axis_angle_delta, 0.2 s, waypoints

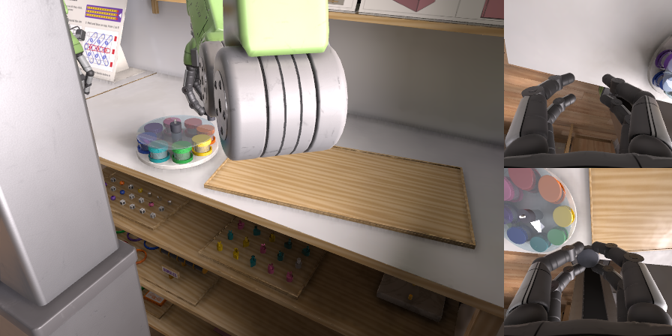R 370 85 960, 0 -1 -100, 13 -99 1, 10, tips 19 -13 146, 18 13 145, -18 13 145, -18 -12 146. L 328 496 935, 0 0 -100, 23 -97 0, 40, tips 18 28 147, 18 -28 147, -18 -28 146, -18 28 147. Base. Camera -256 -385 1277, 74 43 -52, 51 -86 1

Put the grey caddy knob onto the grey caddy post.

right position: 1.2 4.3 0.1; rotation: 0.06 0.00 1.00 7.0; gripper: 0.0; thumb: -0.1 0.7 -0.3; index: 0.0 -1.3 -0.5; middle: 0.0 -1.2 -0.5; ring: 0.0 1.4 -0.6
left position: 0.0 0.0 0.0; rotation: -0.43 0.11 -0.90 0.8; gripper: 4.1; thumb: 0.0 0.0 0.0; index: 0.0 0.0 0.0; middle: 0.0 0.0 0.0; ring: 0.0 0.1 0.0
base: 0.0 0.0 0.0
